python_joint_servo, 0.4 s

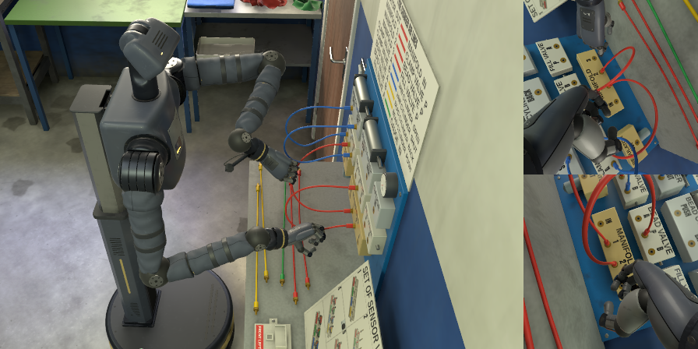R joints -1 14 -13 110 14 -30 -35, 567 -161 907, 71 -13 -69, 59 65 48, 10, tips 18 29 106, 17 65 108, 7 43 74, -10 40 66, -21 39 59. L joints 94 15 -107 124 37 -98 35, 469 45 1042, 55 63 -55, -59 75 28, 10, tips 17 -29 106, 18 -65 108, 7 -43 74, -10 -40 66, -22 -39 59. Torso joints 758. Base. Camera 407 -1213 2197, -2 73 -68, 100 4 1
right.servo_j([-0.025, 0.245, -0.223, 1.923, 0.251, -0.529, -0.602])
right.gripper.move(0.010)
right.move_thumb(0.018, 0.029, 0.106)
right.move_index(0.017, 0.065, 0.108)
right.move_middle(0.007, 0.043, 0.074)
right.move_ring(-0.010, 0.040, 0.066)
right.move_little(-0.021, 0.039, 0.059)
left.servo_j([1.643, 0.253, -1.874, 2.172, 0.641, -1.716, 0.609])
left.gripper.move(0.010)
left.move_thumb(0.017, -0.029, 0.106)
left.move_index(0.018, -0.065, 0.108)
left.move_middle(0.007, -0.043, 0.074)
left.move_ring(-0.010, -0.040, 0.066)
left.move_little(-0.022, -0.039, 0.059)
torso.move(0.758)
base.move(0.000, 0.000, 0.000)

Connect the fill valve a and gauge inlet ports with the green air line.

right.servo_j([-0.078, 0.084, -0.228, 2.008, -0.252, -0.794, -0.327])
right.move_thumb(0.017, 0.029, 0.107)
left.servo_j([1.531, 0.301, -2.026, 2.282, 0.544, -1.921, 1.013])
left.move_middle(0.006, -0.043, 0.074)
left.move_little(-0.021, -0.039, 0.059)
